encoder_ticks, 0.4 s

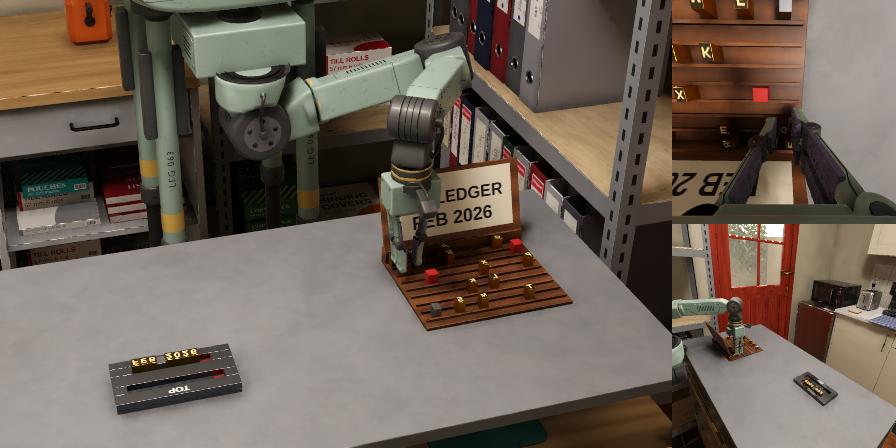R joints -89 101 74 125 72 96 -36, 567 158 43, 0 0 -100, -4 -100 0, 18. Torso joints 599. Base. Camera 1943 -467 998, -81 29 -51, 34 94 0
1032,3202,2891,3466,2863,3143,1640,18,599,0,0,2048

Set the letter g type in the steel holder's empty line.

1032,3199,2895,3468,2867,3140,1639,9,599,0,0,2048
